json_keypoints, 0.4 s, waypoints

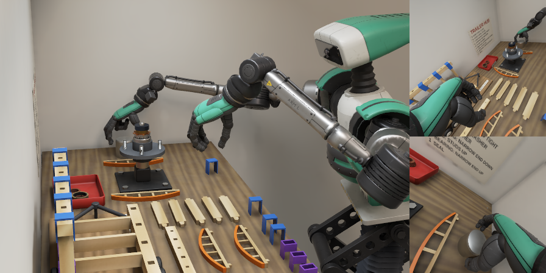R 749 -332 915, 1 1 -100, 100 8 1, 73, tips 15 3 124, 23 91 125, 6 90 125, -10 41 66, -22 39 60. L 469 263 1115, -7 -25 -97, -97 25 0, 22, tips 15 -28 125, 21 -65 126, 4 -65 125, -13 -66 122, -27 -68 109. Base. Camera 497 1538 1541, -1 -95 -31, -100 0 2
{"right": {"points": [747.5, -333.6, 1035.4, 702.6, -336.2, 914.9, 794.9, -328.6, 916.0], "thumb": [15.1, 3.0, 124.2], "index": [23.4, 90.8, 125.1], "middle": [6.2, 90.5, 124.8], "ring": [-10.1, 40.5, 66.2], "little": [-21.7, 39.0, 59.9]}, "left": {"points": [477.3, 293.1, 1231.3, 448.7, 268.5, 1115.4, 489.4, 257.8, 1115.3], "thumb": [15.0, -28.4, 124.6], "index": [21.0, -65.4, 125.5], "middle": [3.9, -65.4, 125.4], "ring": [-12.5, -65.9, 121.5], "little": [-27.0, -68.3, 109.2]}, "base": [0.0, 0.0, 0.000]}

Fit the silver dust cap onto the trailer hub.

{"right": {"points": [747.6, -333.7, 1035.2, 709.8, -335.7, 914.8, 787.8, -329.3, 915.6], "thumb": [15.2, 11.0, 124.2], "index": [23.3, 81.9, 125.1], "middle": [6.2, 83.2, 124.8], "ring": [-10.1, 40.5, 66.5], "little": [-20.8, 38.2, 58.8]}, "left": {"points": [477.3, 292.8, 1231.5, 448.6, 268.1, 1115.7, 489.7, 257.2, 1115.6], "thumb": [15.1, -27.6, 124.5], "index": [21.1, -65.7, 125.7], "middle": [3.9, -65.8, 125.4], "ring": [-12.6, -65.9, 121.6], "little": [-27.0, -68.1, 109.2]}, "base": [0.2, -0.1, -0.001]}
